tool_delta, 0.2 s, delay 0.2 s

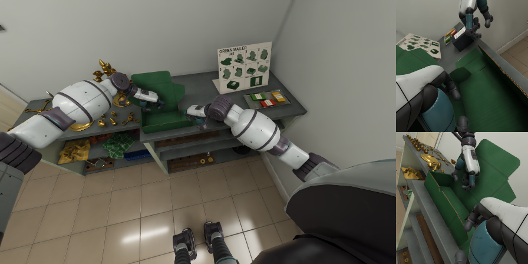R -22 609 467, -7 100 6, -73 -10 67, 28, tips 24 25 133, 25 91 135, 8 54 93. L -274 616 586, -2 99 11, -96 1 -29, 22, tips 24 -29 133, 25 -88 135, 8 -54 93. Base. Camera 693, 0 83 56, 100 0 0

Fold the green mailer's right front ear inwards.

R505499511500500501501t500500500i500500500m500500500 L506506536500500501499t500500500i500501500m500500500 B500500500
